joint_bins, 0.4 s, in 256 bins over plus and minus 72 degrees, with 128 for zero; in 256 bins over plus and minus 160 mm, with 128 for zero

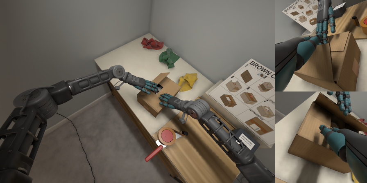R joints 26 45 -45 109 48 -61 1, 490 -156 918, -4 -5 -100, 71 70 -7, 30, tips 56 103 75, 27 143 97, 4 154 101, -18 144 98. L joints 67 33 -87 76 117 -45 -63, 572 47 952, 2 -19 -98, -10 98 -19, 30, tips 56 -104 75, 28 -146 94, 5 -152 104, -18 -146 97. Torso joints 452. Base. Head 10 62. Camera 224 11 1597, 46 8 -88, 17 -98 0

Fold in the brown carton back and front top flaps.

128 128 128 128 128 128 128 41 128 128 128 128 128 128 128 128 128 128 128 128 119 128 132 129 130 133 120 81 128 128 128 128 129 130 127 126 127 128 129 129 128 128 128 128 128 128
